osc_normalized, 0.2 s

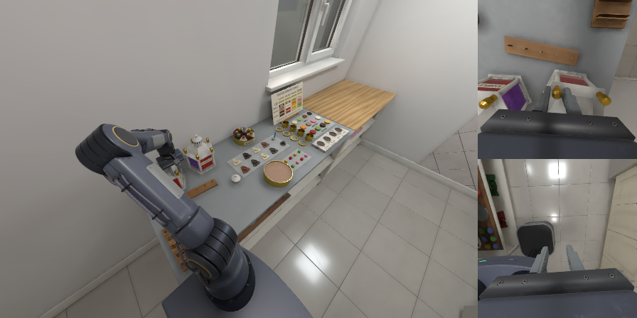R 301 -308 314, 0 0 -100, 0 -100 0, 35. L 142 665 156, 0 0 -100, -100 6 0, 27. Base. Head 47 46. Camera 25 60 795, 47 51 -72, 74 -68 0

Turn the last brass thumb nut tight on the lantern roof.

[0.000, 0.000, 0.000, 0.000, 0.000, 0.000, 0.36, 0.001, 0.005, -0.005, -0.001, 0.001, 0.429, 0.51, 0.000, 0.000, 0.000, 0.000, 0.000]
